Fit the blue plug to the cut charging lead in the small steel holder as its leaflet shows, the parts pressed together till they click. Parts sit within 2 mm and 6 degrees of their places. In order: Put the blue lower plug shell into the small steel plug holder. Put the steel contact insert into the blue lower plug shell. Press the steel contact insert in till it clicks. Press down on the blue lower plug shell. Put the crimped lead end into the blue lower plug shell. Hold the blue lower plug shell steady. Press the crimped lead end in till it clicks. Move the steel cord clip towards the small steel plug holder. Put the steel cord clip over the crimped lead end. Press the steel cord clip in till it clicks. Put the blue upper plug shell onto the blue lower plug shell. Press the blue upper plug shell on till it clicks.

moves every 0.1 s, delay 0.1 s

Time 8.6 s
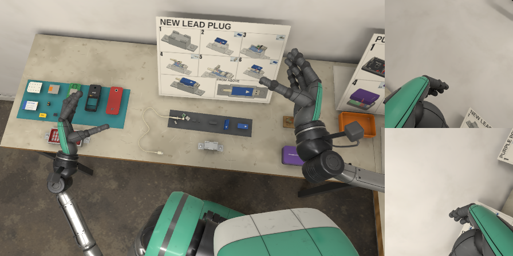C572 R548636326431491572568525569096t515488623i521606624m504606625r487607622l472604602e640652248 L430692324577494564561534429096t515512623i521394624m504394625r487393622l472396602e447726205

hold
B500500504
B500500515
B500500530
B500500544
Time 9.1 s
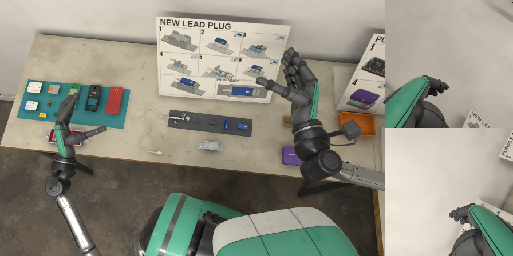C572 R543636327428491568565525572096t515488623i521606624m504606625r487607622l472604602e639652252 L426692319574494567564534432096t515512623i521394624m504394625r487393622l472396602e448726201

B500500556
B500500566
B500500572
B500500575
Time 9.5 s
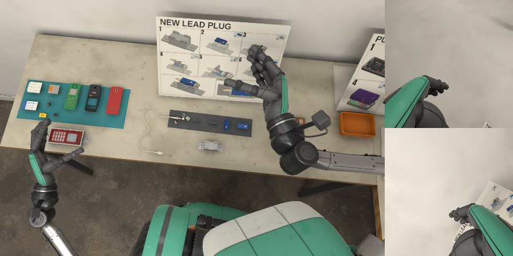C572 R522636327416491554551525582096t515488623i521606624m504606625r487607622l472604602e629652271 L408692298561494579576534445096t515512623i521394624m504394625r487393622l472396602e451726186

B500500575
B500500572
B500500565
B500500554
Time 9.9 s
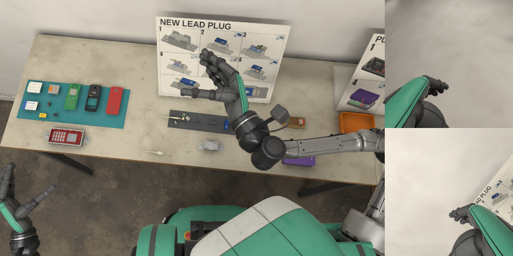C572 R498636322407491536533525591096t515488623i521606624m504606625r487607622l472604602e615652289 L392692270543494590586534461096t515512623i521394624m504394625r487393622l472396602e458726170

B500500541
B500500527
B500500513
hold
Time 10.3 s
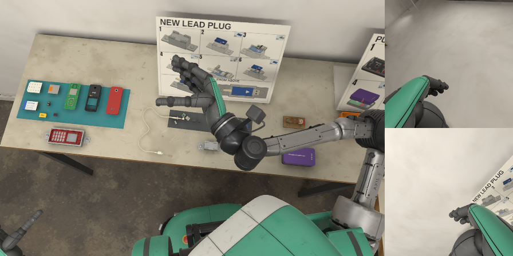C572 R489636319404491528525525594096t515488623i521606624m504606625r487607622l472604602e608652296 L388692258535494593589534469096t515512623i521394624m504394625r487393622l472396602e462726163

hold
hold
Ri499500500m500493500r500499500
Ri497500500m500467494r500480501l501492504
Ri495500500m501444473r501448487l503463506
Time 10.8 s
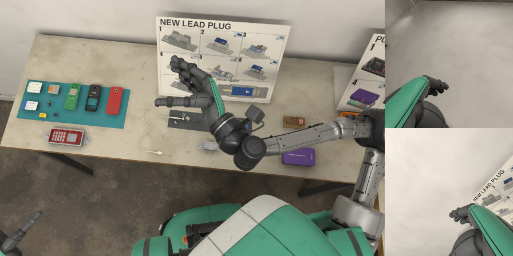C572 R489636319404491528525525594096t515488623i520606624m504596625r487602622l472603603e608652296 L388692258535494593589534469096t515512623i521394624m504394625r487393622l472396602e462726163

Ri495500500m502448456r502437457l507439486
Rm501471460r502456447l507445457
Rm501491478r502484459l505472452
Rm501498493r501498486l501496471
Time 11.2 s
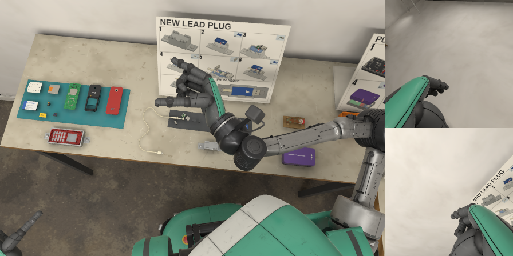C572 R489636319404491528525525594072t515488623i515605624m506545582r489540576l480539578e608652296 L388692258535494593589534469096t515512623i521394624m504394625r487393622l472396602e462726163

Rm501499494r500500498l500501491
Rm500500495r500500498l500500498
Rr500500498l500500498
Rr500500498
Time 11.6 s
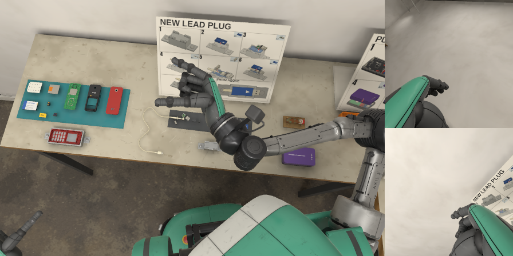C572 R489636319404491528525525594072t515488623i515605624m506544575r490540568l479539561e608652296 L388692258535494593589534469096t515512623i521394624m504394625r487393622l472396602e462726163

Rr500500498
hold
Rr500501499
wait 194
R499501499499499500500
R497504497496497501500
R495508494493495502500e501499499
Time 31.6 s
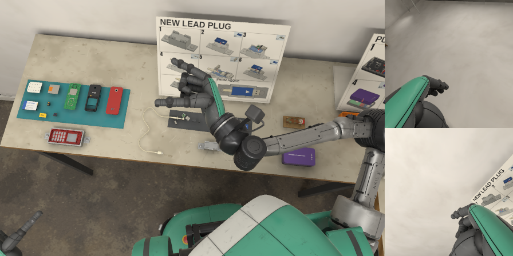C572 R488636318404491526523527594072t515488623i515605624m506544574r490540566l479539559e608653296 L388692258535494593589534469096t515512623i521394624m504394625r487393622l472396602e462726163

R492511490490493502500e503498499
R491514486486491503500e503499499
R489517483482489504500e502500499
R489518479478487504500e505501499
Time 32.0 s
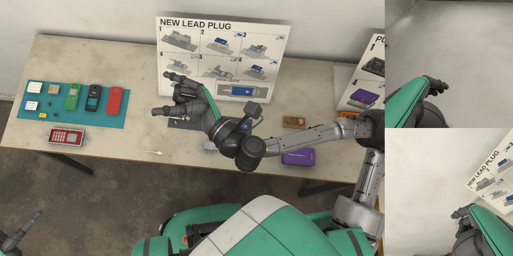C572 R484642312402490516510546588072t515488623i515605624m506544574r490540566l479539559e609652296 L388692258535494593589534469096t515512623i521394624m504394625r487393622l472396602e462726163

R489518475475486505500e505501499
R489516470471485507500e506499498
R490515466466485508500e505500498
R492512463462485509500e504501498
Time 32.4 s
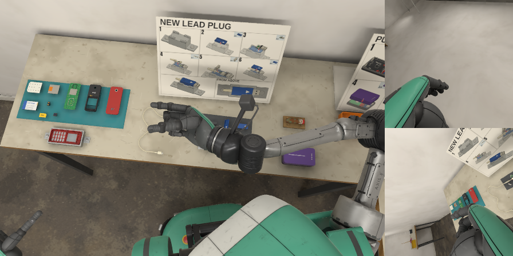C572 R479649300401483501487577562072t515488623i515605624m506544574r490540566l479539559e610652295 L388692258535494593589534469096t515512623i521394624m504394625r487393622l472396602e462726163

R494506461458486510500e506500498 L500499500
R496500461455486511500e505499497
R498494462451487512500e506501498
R501487467447489512500e506502498
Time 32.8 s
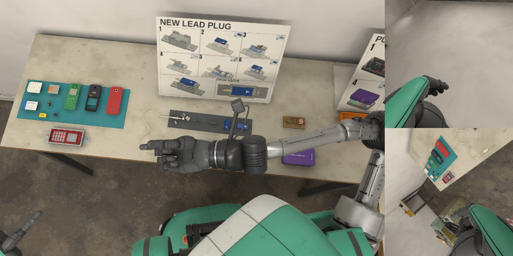C572 R477649284406466499466594499072t515488623i515605624m506544574r490540566l479539559e613652295 L388692258535494593589534469096t515512623i521394624m504394625r487393622l472396602e462726163

R503478473444491513500e507501498
R505474481442492514500e507502498
R506470491441494514500
R508469503439497514500
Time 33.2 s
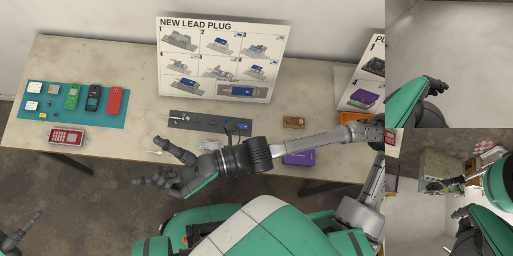C572 R479640276412456520454562436072t515488623i515605624m506544574r490540566l479539559e615652293 L388692258535494593589534469096t515512623i521394624m504394625r487393622l472396602e462726163

R510470515438499515500
R511474527438501516500
R513481537439503516500
R516490545440506516500e506504498
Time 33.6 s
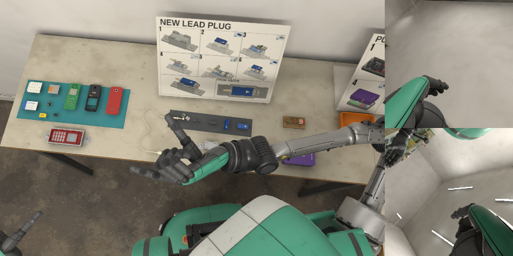C572 R484628288422475558450469419072t515488623i515605624m506544574r490540566l479539559e618653293 L388692258535494593589534469096t515512623i521394624m504394625r487393622l472396602e462726163

R519500551441509516500e507500496
R521510552444512516500e506501497
R524520552446515515500e505500497
R527531549449518514500e505501498
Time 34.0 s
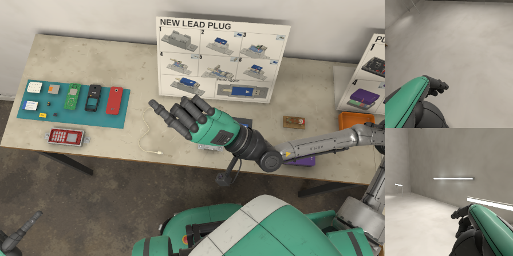C572 R493634310434514574457413478072t515488623i515605624m506544574r490540566l479539559e621654291 L388692258535494593589534469096t515512623i521394624m504394625r487393622l472396602e462726163

R530537543453520513500e505500498
R532543537457521511500e504498497
R534544530460522509500e504498497
R534545522464522507500e503500498
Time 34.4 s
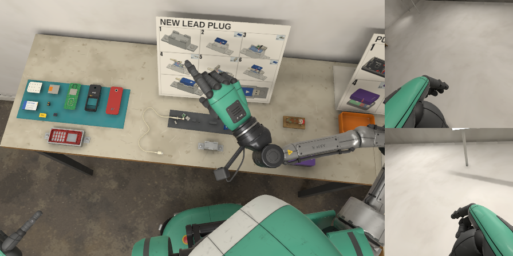C572 R505649324447547571474412539072t515488623i515605624m506544574r490540566l479539559e623654290 L388692258535494593589534469096t515512623i521394624m504394625r487393622l472396602e462726163

R534545514468522505500e503501499
R534541509472521503500e503500498
R532536504476520502500e502498498
R529532499480518501500e501499499
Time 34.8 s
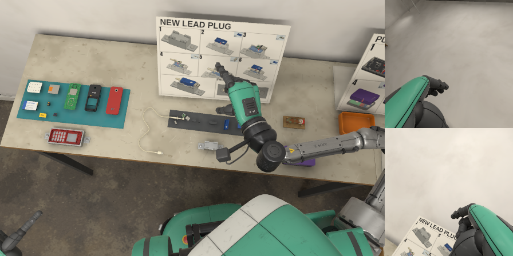C572 R520668329462572558498437577072t515488623i515605624m506544574r490540566l479539559e625655289 L388692258535494593589534469096t515512623i521394624m504394625r487393622l472396602e462726163

R526527496483516500500e502499499
R522522496486513499500e500499499
R518518496489511498500e501497499
R513512497493508498500
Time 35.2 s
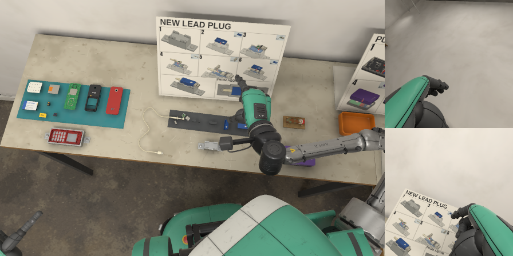C572 R532680327473584546518457589072t515488623i515605624m506544574r490540566l479539559e626655288 L388692258535494593589534469096t515512623i521394624m504394625r487393622l472396602e462726163

R508507498495505499500
R504503499
hold
hold
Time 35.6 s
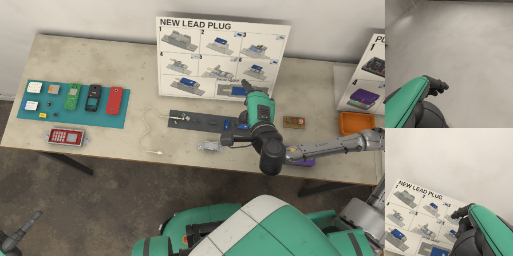C572 R534683326476587544522461589072t515488623i515605624m506544574r490540566l479539559e626655288 L388692258535494593589534469096t515512623i521394624m504394625r487393622l472396602e462726163

hold
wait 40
R500508500499500499500t500503501i500491502
R499517500497500498500t500508502i500486502
R499529501495500497500t500511501i500484497
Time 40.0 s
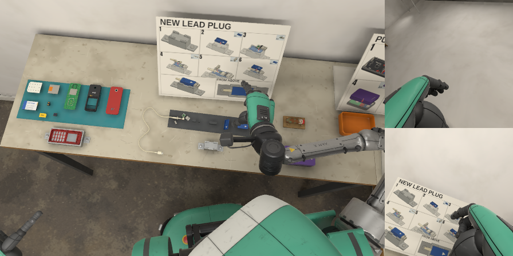C572 R534686326477588542521462590065t515490624i515597625m506544574r490540566l479539559e625656289 L388692258535494593589534469096t515512623i521394624m504394625r487393622l472396602e462726163

R499539501493501496500t500512501i500488493
R499549501491501495500t500509498i500489486e493512509
R499553501490500495500t500509493i501489485
R499549501491500495500t500511486i500496492
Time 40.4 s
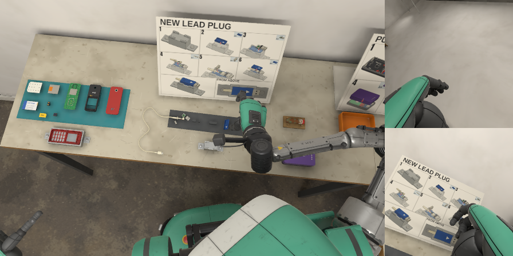C572 R534705326483593531520472594042t515505623i515580612m506544574r490540566l479539559e623662293 L388692258535494593589534469096t515512623i521394624m504394625r487393622l472396602e462726163

R499541501493500496500t501511484i501497495
R499529501495500497500t501509490i500501500
R500519500497500498500t499501502i501496498m500500499r500500499l500500499e495505503
R500509500498500499500t499498501i500499499m501500500r500500499l500500501e498500501
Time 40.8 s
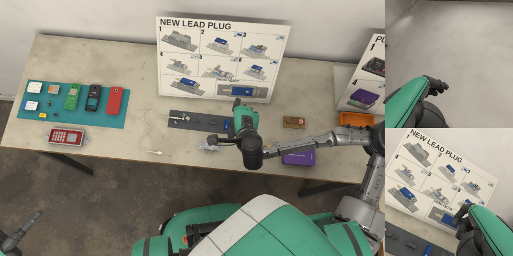C572 R534719326488596524518479596029t516516610i516577608m506544574r490540566l479539559e620667295 L388692258535494593589534469096t515512623i521394624m504394625r487393622l472396602e462726163

Rt499499499i500501500m501500500l500500501
Rt500504495i500499499m500500499r500500499l500500499
Rt501503496i500499500m499500500r500500501l501500500
R500501500500500499500t500500501i500497499r500500501
R500503501499500495500t500500499i500500501m500500501l500500501
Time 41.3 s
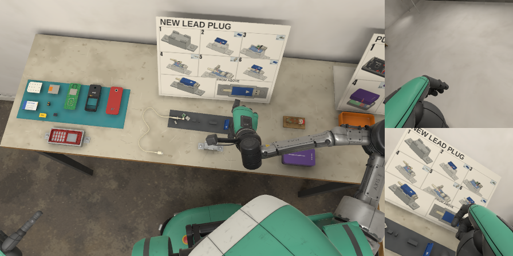C572 R534720326488597523518480596027t516517608i516576607m506544573r490540565l479539559e620667295 L388692258535494593589534469096t515512623i521394624m504394625r487393622l472396602e462726163

R500506502497501491500t500501499
R500510505494502485500
R499514506492502479500
R499517507491502475500
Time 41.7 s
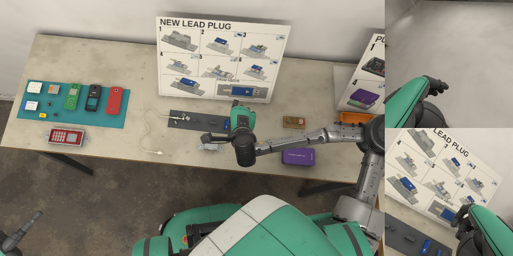C572 R534723327504599517517483597027t516518607i516576608m506544574r490540566l478539560e611666299 L388692258535494593589534469096t515512623i521394624m504394625r487393622l472396602e462726163

R499519508490502473500e455496511
R499521508490502472500e449487507
R500520508490502472500e444481502
R500519508491502473500e447492500
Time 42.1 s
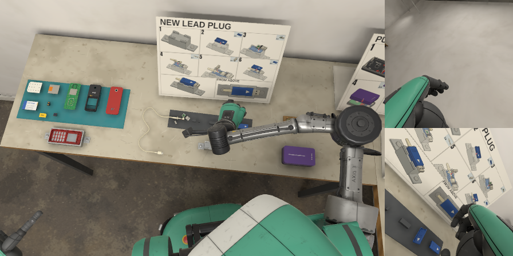C572 R536732330542591502514492599026t516518607i516576608m506544574r490540566l478539560e590661302 L388692258535494593589534469096t515512623i521394624m504394625r487393622l472396602e462726163

R500520507491502475500e452509500
R500519505493502480500
R501517504495501486500
R501515502498500492500
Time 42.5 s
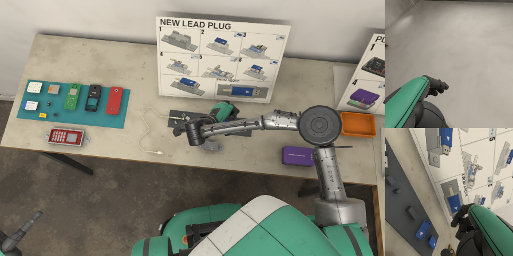C572 R537739332569572490516499599026t516518607i516576608m506544574r490540566l478539560e574666302 L388692258535494593589534469096t515512623i521394624m504394625r487393622l472396602e462726163

R501513501499500496500
R500508500500500499500
hold
R500500500
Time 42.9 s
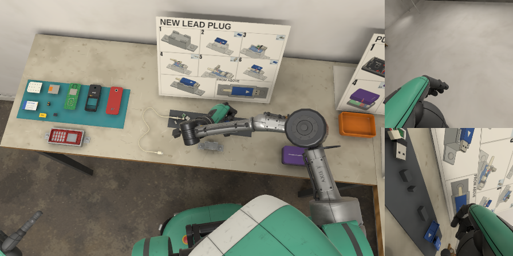C572 R537743332573567488516500599026t516518607i516576608m506544574r490540566l478539560e572669302 L388692258535494593589534469096t515512623i521394624m504394625r487393622l472396602e462726163

hold
R500500500
R496506500500500501500
R493512501501501502500
R493514501501501502500
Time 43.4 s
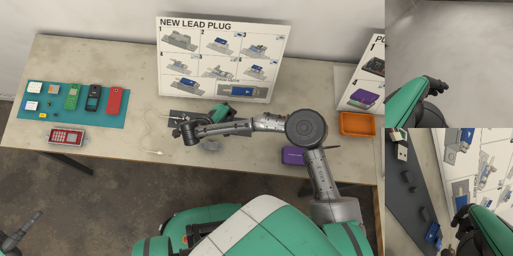C572 R536745332572568488516500599026t516518607i516576608m506544574r490540566l478539560e571671302 L388692258535494593589534469096t515512623i521394624m504394625r487393622l472396602e462726163

R495512500
R498510500500500501500
R500508500
R500505500
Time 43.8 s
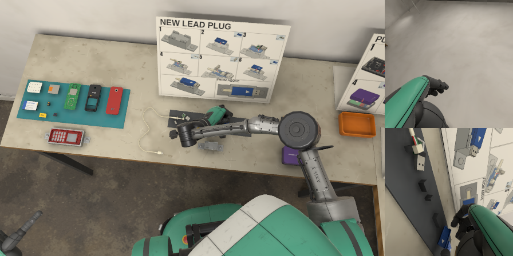C572 R534750333571570488517499598026t516518607i516576608m506544574r490540566l478539560e569674302 L388692258535494593589534469096t515512623i521394624m504394625r487393622l472396602e462726163

hold
hold
hold
R501501500
hold
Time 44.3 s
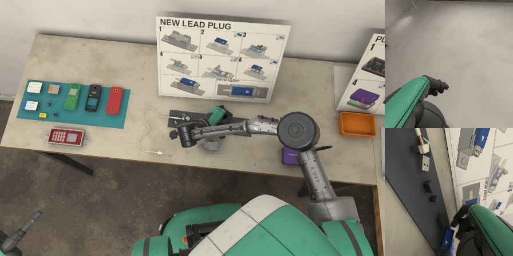C572 R534751333571570488517499599026t516518607i516576608m506544574r490540566l478539560e569674302 L388692258535494593589534469096t515512623i521394624m504394625r487393622l472396602e462726163

hold
R500500500
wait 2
Rt501505500i501495500
hold
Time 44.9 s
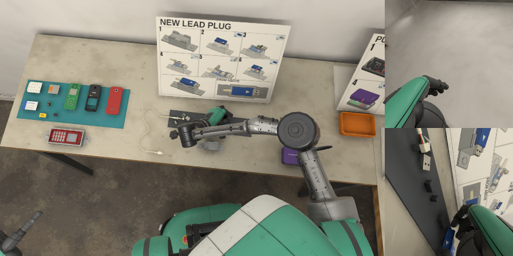C572 R534751333571570488517499598025t516519607i516575608m506544574r490540566l478539560e569674302 L388692258535494593589534469096t515512623i521394624m504394625r487393622l472396602e462726163

Ri501495500
Ri500495500
Ri500495500
Rt500498499i500498499
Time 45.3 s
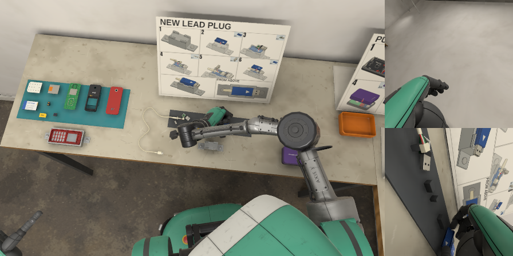C572 R534751333571570488517499599019t517522607i517569608m506544574r490540566l478539560e569674302 L388692258535494593589534469096t515512623i521394624m504394625r487393622l472396602e462726163

Rt500501499i501497498m500500497r500500497l501500498
hold
R500498500t500505499i501496499m500500497r500500497l501500497
R500495500m500500497r500500497l501500497
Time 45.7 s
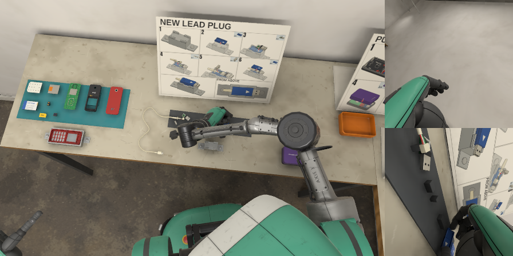C572 R534751333571570488517499599019t517522607i517569608m506544571r490540564l479539558e569674302 L388692258535494593589534469096t515512623i521394624m504394625r487393622l472396602e462726163

R500492500m500500497r500500497e500493500
R500491500m500500497r500500497l500500498e500493500
R500493500t499503499m500500497r500500497l500500498e500495500
hold
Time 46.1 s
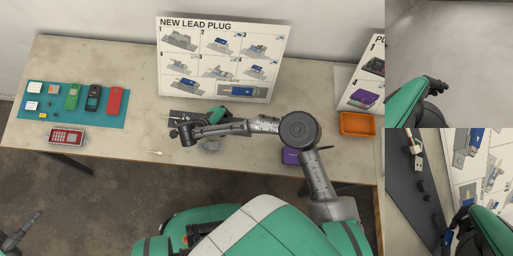C572 R534748333571570488517499599019t517523607i517570608m506544568r490540561l479539555e569672302 L388692258535494593589534469096t515512623i521394624m504394625r487393622l472396602e462726163

Rm500500497r500501498l500501498
hold
hold
R500491500m500501499r499501499l500501499
R500484499500499501500
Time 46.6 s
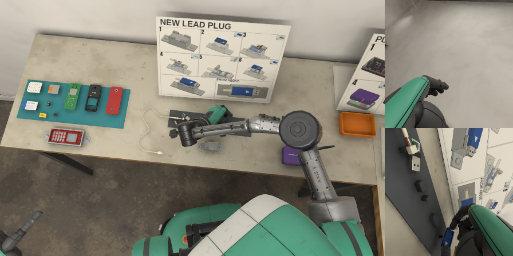C572 R534748333571570488517499599019t517523607i517569608m506544565r490541558l479540553e570671302 L388692258535494593589534469096t515512623i521394624m504394625r487393622l472396602e462726163

R498481496499493503500
R496484493497487505500
R494489490495479507500
R493495488493474509500e527481500
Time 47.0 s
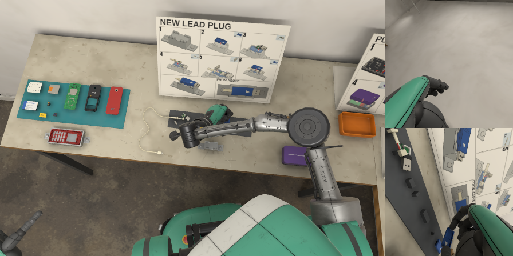C572 R533741331569572494508502600019t517523607i517569608m506545564r490541558l478541552e574666302 L388692258535494593589534469096t515512623i521394624m504394625r487393622l472396602e462726163

R492498486493472510500e530483499
R492499486493472510500
R493499486493472510500
R493499487492472510500
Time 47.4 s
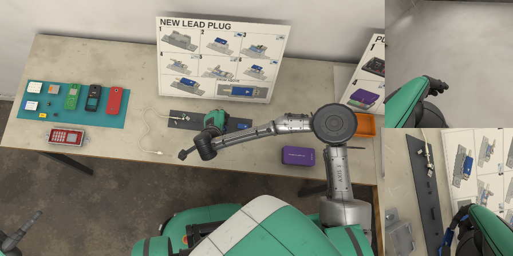C572 R529740326555582514463510592019t517523607i517569608m506545564r490541558l478541552e590659302 L388692258535494593589534469096t515512623i521394624m504394625r487393622l472396602e462726163

R493499488492472511500
R493499488493471511500e542500493
R493499488493471511500e540501491
R493499488493472510500e538502490
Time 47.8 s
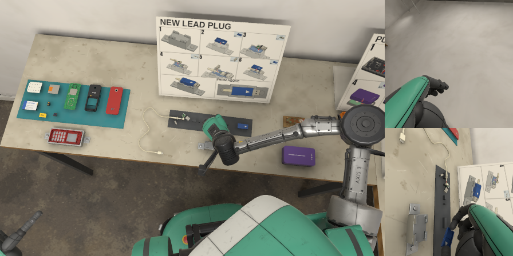C572 R525740321535591524427510568019t517523607i517569608m506545564r490541558l478541552e606659299 L388692258535494593589534469096t515512623i521394624m504394625r487393622l472396602e462727163

R493498489492472510500e535504489
R494500489492472511500e530506489
R494501489492472510500e525502490
R494501491493474510500e515499493
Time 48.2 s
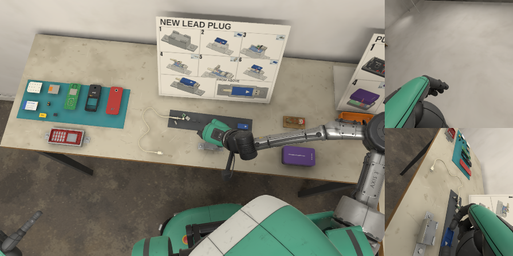C572 R521741316511597523406503533019t517523607i517569608m506545564r490541558l478541552e618661295 L388692258535494593589534469096t515512623i521394624m504394625r487393622l472396602e462727163

R495502495495481508500e509497495
R497509497496488505500e502504500
R498511499498493503500e499507502
R500514499e497508503
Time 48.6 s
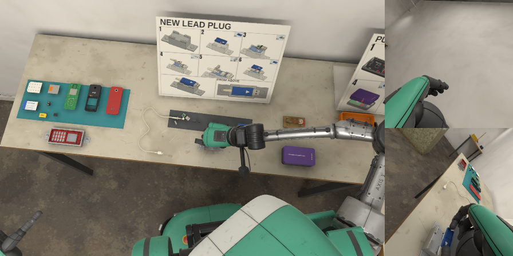C572 R518742313497598518400495508019t517523607i517569608m506545564r490541558l478541552e620661294 L388692258535494593589534469096t515512623i521394624m504394625r487393622l472396602e462726163

R500508500499499501500e500503501
Re500500500
hold
hold
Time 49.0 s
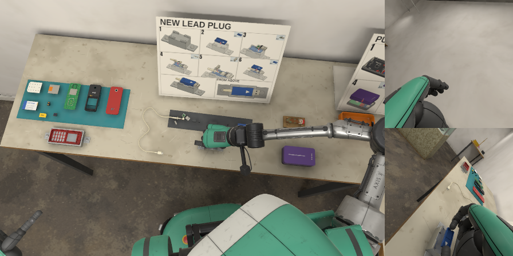C572 R518745313495598517400494506019t517523607i517569608m506545564r490541558l478541552e620662294 L388692258535494593589534469096t515512623i521394624m504394625r487393622l472396602e462726163

R501503500
R502505500499500500500
R502505499
R501503499
